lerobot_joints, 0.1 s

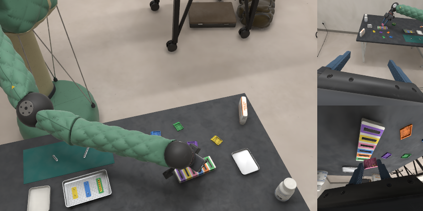R joints 65 31 -52 47 -93 77 111, 1058 -346 79, 17 51 -84, -96 27 -3, 39. L joints 27 53 -9 121 -99 68 -21, 734 315 323, 54 -64 -54, -81 -58 -13, 110. Torso joints 698. Camera 1169 -923 1135, -25 56 -79, 91 41 0
{"right_j1.pos": 64.9, "right_j2.pos": 30.8, "right_j3.pos": -51.8, "right_j4.pos": 47.0, "right_j5.pos": -92.6, "right_j6.pos": 77.3, "right_j7.pos": 110.8, "right_grip.pos": 36, "left_j1.pos": 26.9, "left_j2.pos": 52.7, "left_j3.pos": -8.7, "left_j4.pos": 121.2, "left_j5.pos": -98.7, "left_j6.pos": 68.2, "left_j7.pos": -20.5, "left_grip.pos": 100, "t1.pos": 697.8}

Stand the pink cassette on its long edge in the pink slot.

{"right_j1.pos": 65.6, "right_j2.pos": 30.9, "right_j3.pos": -52.5, "right_j4.pos": 44.9, "right_j5.pos": -93.2, "right_j6.pos": 78.4, "right_j7.pos": 127.6, "right_grip.pos": 27, "left_j1.pos": 26.9, "left_j2.pos": 52.7, "left_j3.pos": -8.8, "left_j4.pos": 121.2, "left_j5.pos": -98.7, "left_j6.pos": 68.2, "left_j7.pos": -20.5, "left_grip.pos": 100, "t1.pos": 697.8}
